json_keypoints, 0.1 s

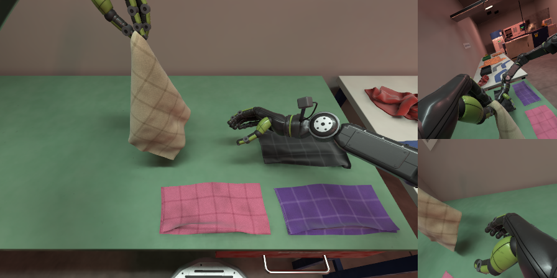R 481 -79 956, -23 86 -46, 97 25 -3, 60, tips 15 9 125, 21 84 126, 4 84 125, -13 85 122, -28 87 109. L 498 134 1226, -26 -46 -85, -16 89 -43, 0, tips 14 -36 125, 21 -49 125, 4 -49 126, -13 -47 122, -27 -49 110. Base. Head 0 52. Camera 99 0 1404, 62 0 -79, 0 -100 0
{"right": {"points": [508.4, -181.6, 1012.0, 441.9, -88.8, 957.7, 519.2, -69.2, 955.2], "thumb": [15.0, 9.2, 124.6], "index": [20.7, 84.0, 125.7], "middle": [4.0, 84.0, 125.3], "ring": [-12.5, 84.6, 121.6], "little": [-27.8, 87.0, 109.2]}, "left": {"points": [529.7, 188.7, 1328.3, 496.8, 142.9, 1222.0, 500.0, 125.1, 1230.5], "thumb": [14.4, -36.4, 125.3], "index": [20.7, -49.4, 125.3], "middle": [4.3, -48.6, 126.1], "ring": [-12.7, -46.8, 121.6], "little": [-27.1, -48.6, 109.5]}, "base": [0.0, 0.0, 0.000], "head": [0.004, 0.900]}

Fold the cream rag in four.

{"right": {"points": [513.0, -152.8, 991.1, 440.6, -58.9, 947.0, 516.9, -36.4, 941.9], "thumb": [15.0, 9.8, 124.5], "index": [20.7, 84.2, 125.7], "middle": [4.0, 84.2, 125.3], "ring": [-12.5, 84.8, 121.6]}, "left": {"points": [529.7, 188.9, 1328.4, 496.7, 143.1, 1222.0, 500.0, 125.3, 1230.5], "thumb": [16.9, -56.5, 118.2], "index": [19.7, -39.5, 121.6], "middle": [4.7, -43.4, 123.1], "ring": [-12.7, -47.5, 121.6], "little": [-27.0, -48.6, 109.5]}, "head": [0.003, 0.900]}
